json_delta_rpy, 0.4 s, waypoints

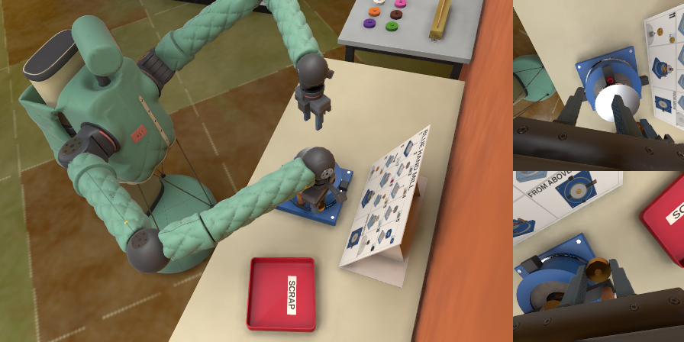R 892 -129 153, 0 0 -100, -21 -98 0, 35. L 801 83 277, 0 0 -100, 87 -49 0, 44. Base. Camera 1124 -789 1288, -33 50 -80, 91 40 -12

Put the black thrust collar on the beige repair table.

{"right": {"position": {"x": 13.7, "y": -29.5, "z": -49.4}, "rotation": {"roll": 0.1, "pitch": 0.2, "yaw": -18.0}, "grip": 0.23}, "left": {"position": {"x": 27.3, "y": -77.0, "z": -27.3}, "rotation": {"roll": -0.2, "pitch": -0.2, "yaw": 0.0}}, "base": {"forward": -0.1, "left": 0.1, "turn_left": 0.0}}
